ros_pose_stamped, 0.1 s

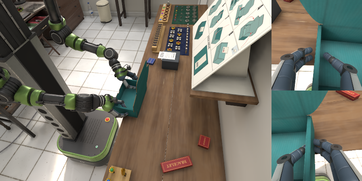R 482 -111 831, 70 -2 -71, -3 -100 0, 3, tips 0 -23 143, 12 -2 144, -12 -3 144. L 488 112 833, 70 -1 -71, -3 -100 -2, 28, tips 0 26 144, 12 -20 146, -12 -18 146. Base. Camera 719 -549 1581, -22 62 -76, 97 23 -9
right_pose: {position: {x: 0.4817, y: -0.1114, z: 0.8308}, orientation: {x: 0.924, y: -0.012, z: 0.381, w: 0.006}}
right_gripper: {position: 0.0032}
right_thumb: {thumb_x: 0.0000, thumb_y: -0.0228, thumb_z: 0.1433}
right_index: {index_x: 0.0115, index_y: -0.0022, index_z: 0.1437}
right_middle: {middle_x: -0.0115, middle_y: -0.0027, middle_z: 0.1445}
left_pose: {position: {x: 0.4878, y: 0.1125, z: 0.8329}, orientation: {x: -0.924, y: 0.019, z: -0.381, w: 0.003}}
left_gripper: {position: 0.0277}
left_thumb: {thumb_x: 0.0000, thumb_y: 0.0260, thumb_z: 0.1445}
left_index: {index_x: 0.0115, index_y: -0.0199, index_z: 0.1463}
left_middle: {middle_x: -0.0115, middle_y: -0.0177, middle_z: 0.1462}
base: {forward: 0.0000, left: 0.0000, turn_left: 0.000}

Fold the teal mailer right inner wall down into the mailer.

right_pose: {position: {x: 0.4815, y: -0.1113, z: 0.8315}, orientation: {x: 0.924, y: -0.012, z: 0.382, w: 0.005}}
right_gripper: {position: 0.0000}
right_thumb: {thumb_x: 0.0000, thumb_y: -0.0096, thumb_z: 0.1392}
right_index: {index_x: 0.0115, index_y: -0.0141, index_z: 0.1377}
right_middle: {middle_x: -0.0115, middle_y: -0.0156, middle_z: 0.1374}
left_pose: {position: {x: 0.4860, y: 0.1054, z: 0.8771}, orientation: {x: -0.930, y: 0.024, z: -0.368, w: -0.008}}
left_gripper: {position: 0.0791}
left_thumb: {thumb_x: 0.0000, thumb_y: 0.0540, thumb_z: 0.1454}
left_index: {index_x: 0.0115, index_y: -0.0479, index_z: 0.1463}
left_middle: {middle_x: -0.0115, middle_y: -0.0487, middle_z: 0.1462}
